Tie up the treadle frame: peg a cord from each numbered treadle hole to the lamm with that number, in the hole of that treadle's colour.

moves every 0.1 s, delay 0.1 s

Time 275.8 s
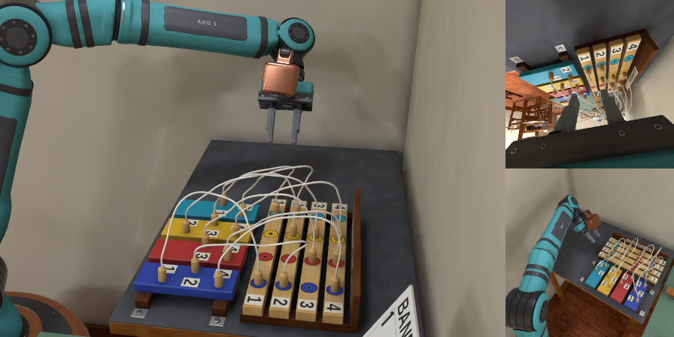C526 R516623533489572431599500484039

done
